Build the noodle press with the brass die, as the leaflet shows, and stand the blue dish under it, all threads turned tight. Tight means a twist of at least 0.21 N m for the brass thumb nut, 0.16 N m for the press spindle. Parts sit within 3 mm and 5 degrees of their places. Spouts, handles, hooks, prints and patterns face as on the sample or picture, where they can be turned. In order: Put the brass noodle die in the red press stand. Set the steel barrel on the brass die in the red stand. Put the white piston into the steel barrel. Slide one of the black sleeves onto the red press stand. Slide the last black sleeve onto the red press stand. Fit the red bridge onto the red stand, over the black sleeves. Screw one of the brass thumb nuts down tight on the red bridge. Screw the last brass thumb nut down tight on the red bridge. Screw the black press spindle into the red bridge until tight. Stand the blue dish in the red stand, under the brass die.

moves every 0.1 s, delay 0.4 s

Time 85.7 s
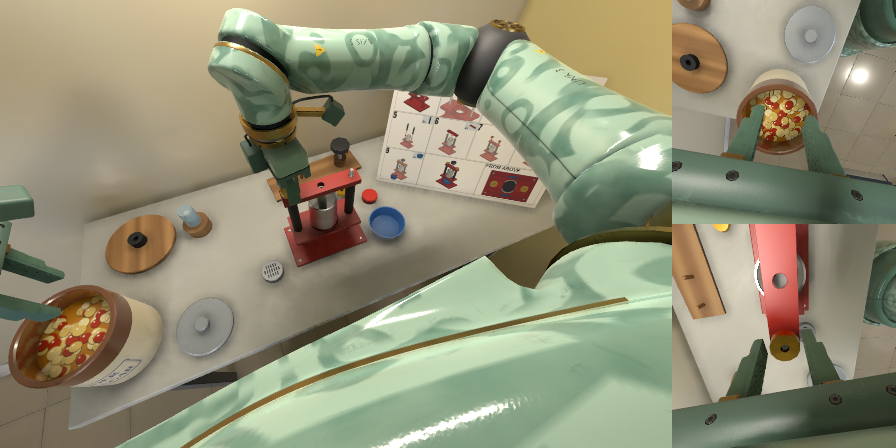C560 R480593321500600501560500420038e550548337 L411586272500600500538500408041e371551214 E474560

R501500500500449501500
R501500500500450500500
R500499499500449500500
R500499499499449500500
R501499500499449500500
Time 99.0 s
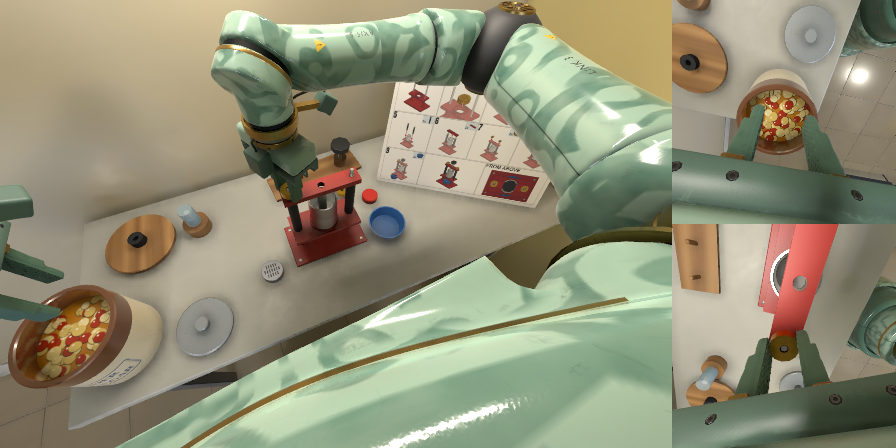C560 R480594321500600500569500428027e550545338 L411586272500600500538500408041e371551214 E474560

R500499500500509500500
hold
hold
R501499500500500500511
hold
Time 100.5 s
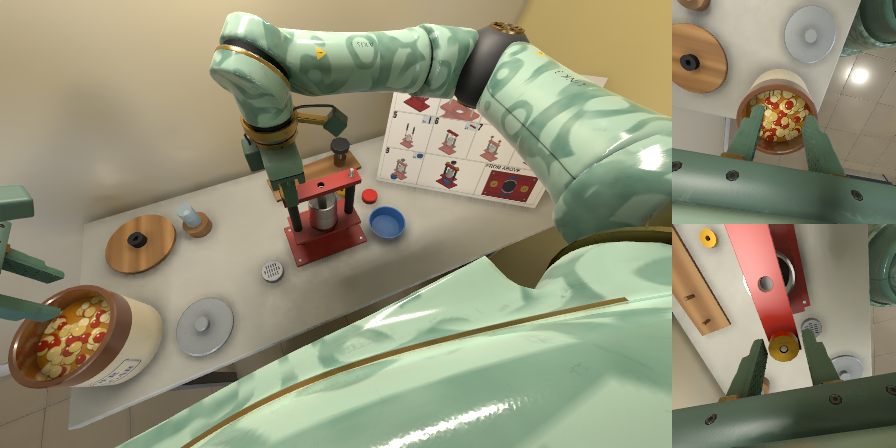C560 R480594321500600500542500409038e550549337 L411586272500600500538500408041e371551214 E474560

R500500500500449500500
R500499500500449501500
R500499500500449501500
R501500500500449500500
R501500500500449500500
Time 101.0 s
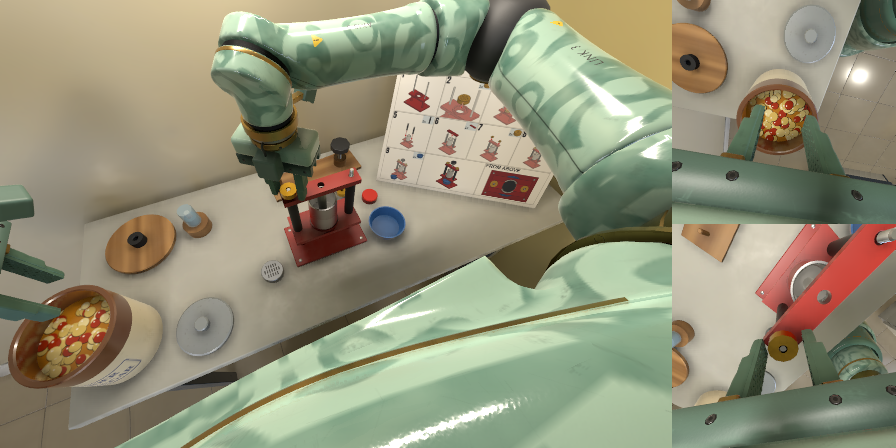C560 R480594321500600500599500485038e550541338 L411586272500600500538500408041e371551214 E474560

R500499500500450500500
R500499499500449500500
R500499499499449500500
R500499500499449500500e501494500
R500499500500449501500
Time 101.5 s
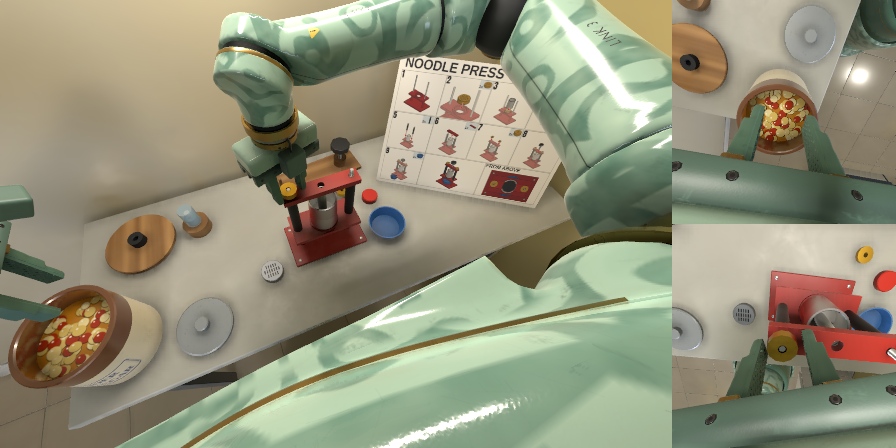C560 R480594321500600500567500574038e550533338 L411586272500600500538500408041e371551214 E474560

R501500500500449501500
R501500499499450500500
R500499499500450500500
R500499500500449500500
R501499500500449500500
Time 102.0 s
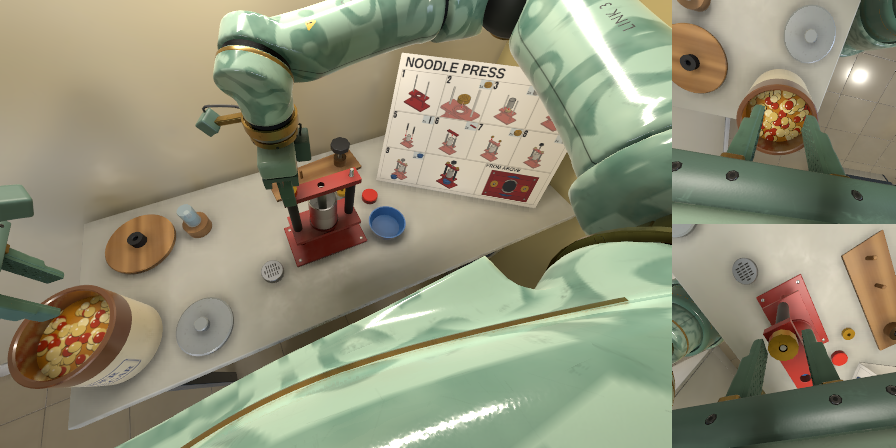C560 R480594321500600500475500597038e550528338 L411586272500600500538500408041e371551214 E474560

R500500500500450500500
R500500499499461500500
R500500500499482500500
R500499500500496500500
hold
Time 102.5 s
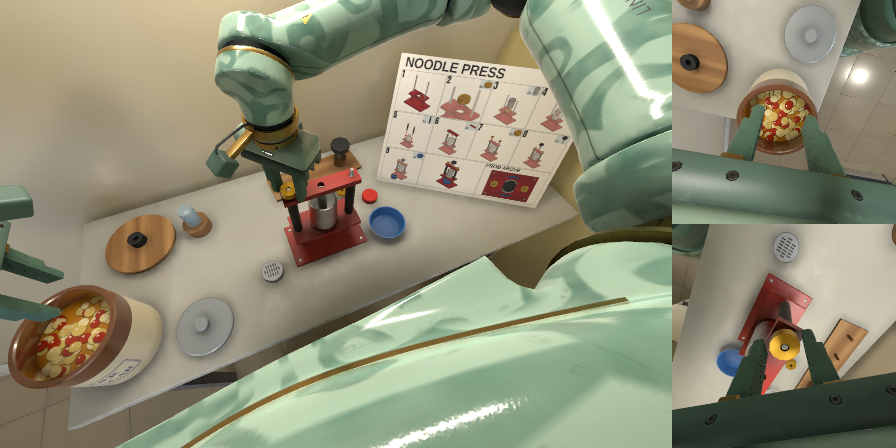C560 R480594321500600500406500534038e549522337 L411586272500600500538500408041e371551214 E474560

hold
R500500500500500500462
hold
hold
hold
R501500499500512500500
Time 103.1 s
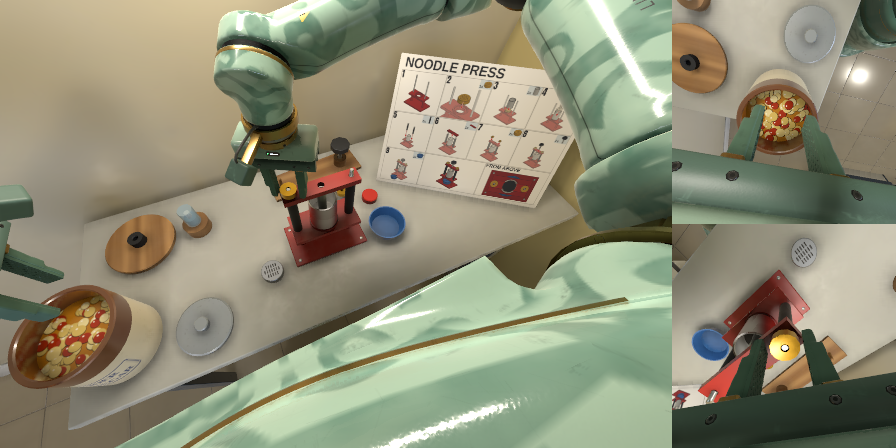C560 R480594321500600500400500509038e548521337 L411586272500600500538500408041e371551214 E474560

R501500499500532500500
R501500499500545500500
R501500499500549500500
R501500500500549499500
R501500500500549499500
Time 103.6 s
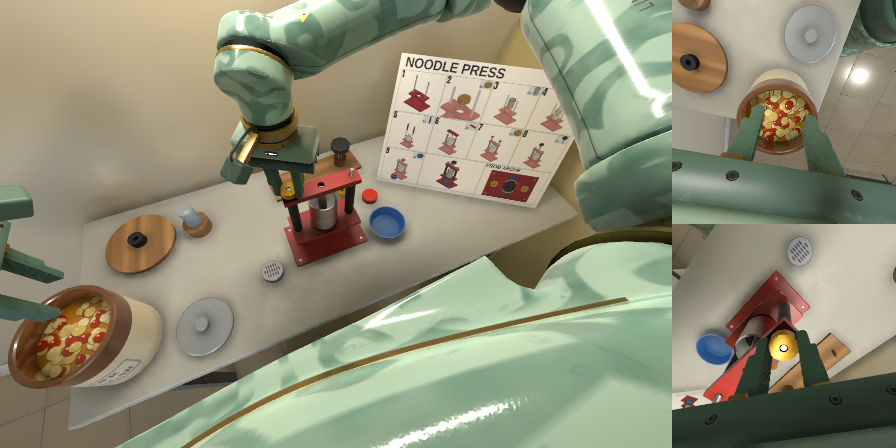C560 R480594321500600500403500523027e548521337 L411586272500600500538500408041e371551214 E474560

R501500500500549499500
R501500500500550499500
R501500500500550499500
R501500500500550499500
R501500500500550499500
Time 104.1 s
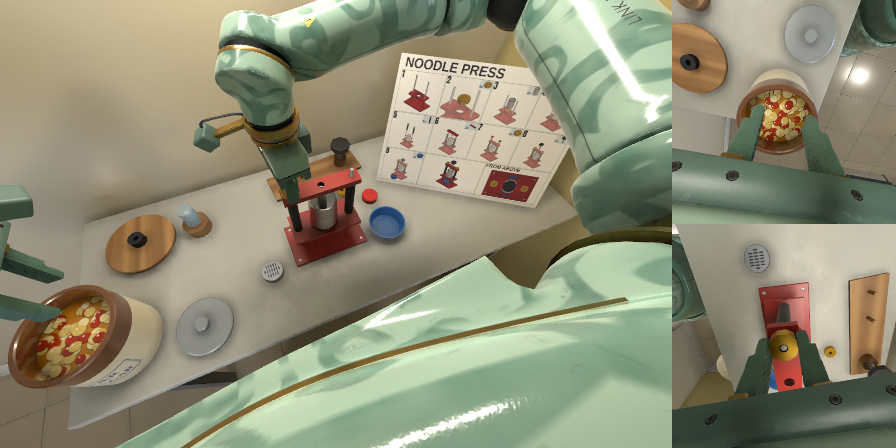C560 R480594321499600500460500592027e550526338 L411586272500600500538500408041e371551215 E474560

R501500500500550499500
R501500500500550499500
R501499500500549499500
R501499500500550499500
R501499500500550499500e498515499
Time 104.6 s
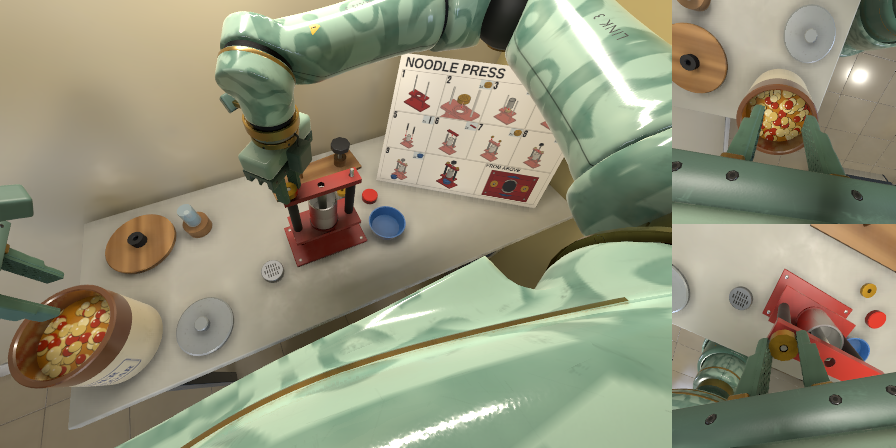C560 R480594321499600500552500585027e550531338 L411586272500600500538500408041e371551214 E474560

R501499500500549499500
R501499500500549499500
R501499500500550499500
R501499500500550499500
R501499500500550499500
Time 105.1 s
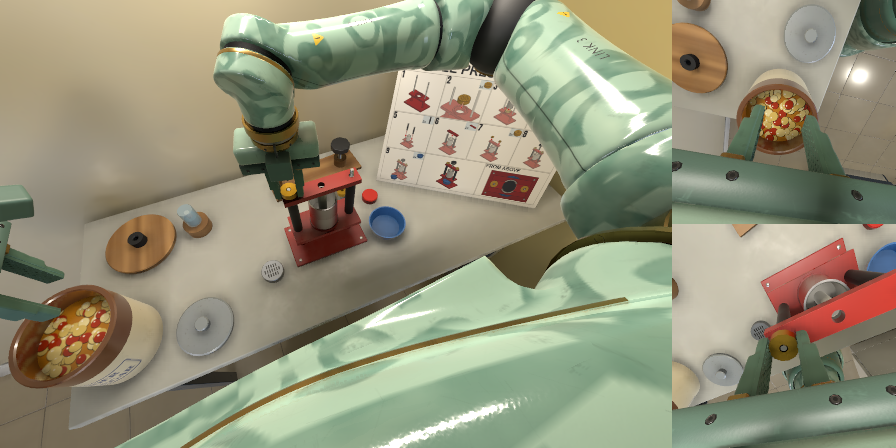C560 R480594321499600501600501507027e551538338 L411586272500600500538500408041e371551214 E474560

R501499500499550499500
R501499500499550500500
R501499500500550500500
R501499500500539500500
R500500499500520500500
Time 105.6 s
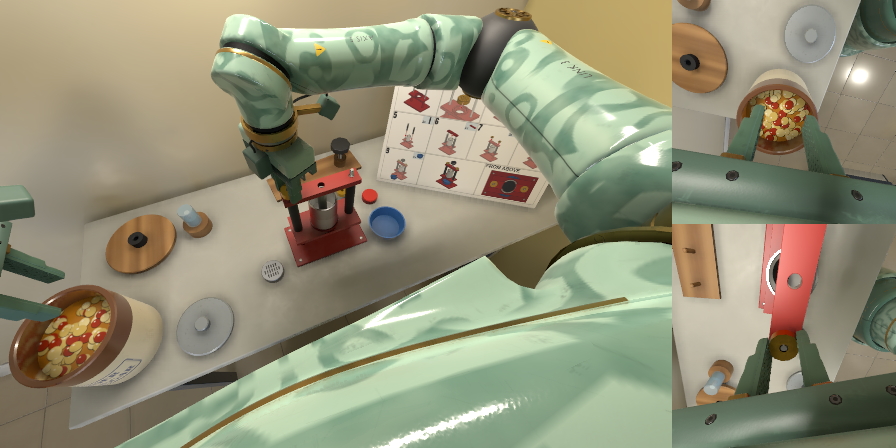C560 R480594321500600501564501423027e550546338 L411586272500600500538500408041e371551214 E474560

hold
hold
R500500500499500499517
hold
R500500500500500500500
